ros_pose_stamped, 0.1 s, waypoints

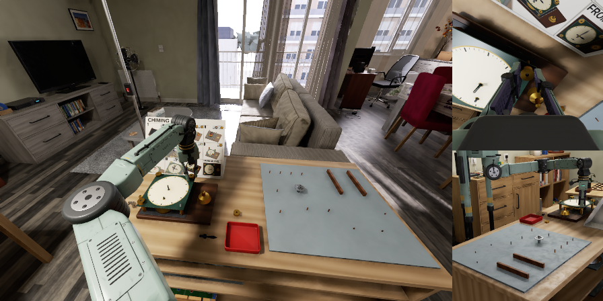R 831 49 95, 0 0 -100, 20 -98 0, 24. Base. Camera 243 -14 607, 82 -13 -56, -16 -99 0
pose: {position: {x: 0.8312, y: 0.0486, z: 0.0948}, orientation: {x: 0.995, y: 0.100, z: -0.002, w: 0.000}}
gripper: {position: 0.0241}
base: {forward: 0.0000, left: 0.0000, turn_left: 0.000}

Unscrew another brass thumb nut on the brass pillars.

pose: {position: {x: 0.8316, y: 0.0490, z: 0.0956}, orientation: {x: 0.968, y: 0.253, z: -0.001, w: 0.001}}
gripper: {position: 0.0146}
base: {forward: 0.0002, left: 0.0000, turn_left: 0.000}
